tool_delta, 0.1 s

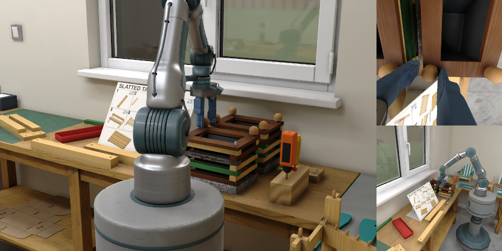R 48 463 1709, 0 100 -1, -74 -1 -67, 43. Base. Camera 647, 0 27 96, 100 0 0

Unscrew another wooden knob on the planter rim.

R489497499500499563500
